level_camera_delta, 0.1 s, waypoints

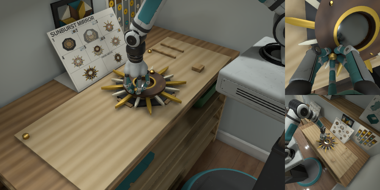R -24 676 901, 0 100 0, 81 0 -59, 25, tips 0 -20 147, 20 -7 147, 12 17 147, -13 17 147, -19 -6 147. Base. Camera 743, 0 62 78, 100 -1 0

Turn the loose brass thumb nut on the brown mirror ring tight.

R501499500500509500482t500506499i495502499m497495499r504495499l506502499 B500500500
